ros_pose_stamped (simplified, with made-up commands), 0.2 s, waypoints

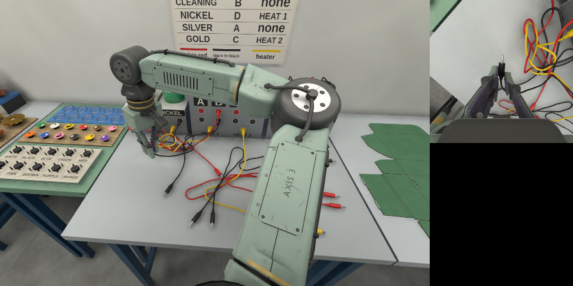R 659 221 894, -3 4 -100, 80 -59 -4, 11. Base. Camera 240 5 1300, 75 5 -66, 6 -100 0
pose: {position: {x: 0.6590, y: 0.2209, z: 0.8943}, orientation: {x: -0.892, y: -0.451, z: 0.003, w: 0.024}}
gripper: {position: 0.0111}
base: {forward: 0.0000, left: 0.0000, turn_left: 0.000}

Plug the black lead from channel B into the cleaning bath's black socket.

pose: {position: {x: 0.6987, y: 0.2500, z: 0.8999}, orientation: {x: -0.984, y: -0.177, z: -0.004, w: 0.015}}
gripper: {position: 0.0000}
